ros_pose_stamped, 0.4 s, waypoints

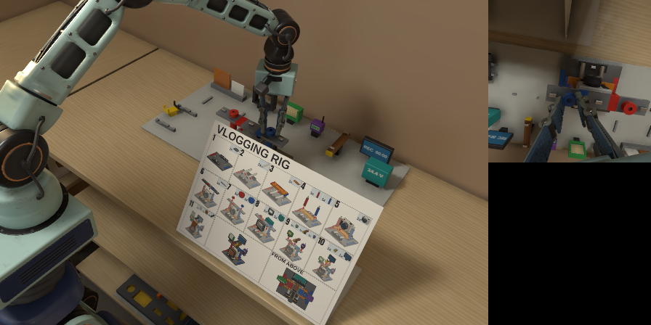R 613 -178 164, 2 0 -100, -42 91 -1, 25. Base. Camera -198 -658 912, 60 41 -69, 61 -79 5
pose: {position: {x: 0.6129, y: -0.1777, z: 0.1641}, orientation: {x: -0.213, y: 0.977, z: -0.004, w: 0.010}}
gripper: {position: 0.0253}
base: {forward: 0.0000, left: 0.0000, turn_left: 0.000}

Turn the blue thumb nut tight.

pose: {position: {x: 0.6106, y: -0.1783, z: 0.1651}, orientation: {x: 0.253, y: 0.967, z: -0.002, w: 0.005}}
gripper: {position: 0.0000}
base: {forward: -0.0001, left: -0.0002, turn_left: 0.000}
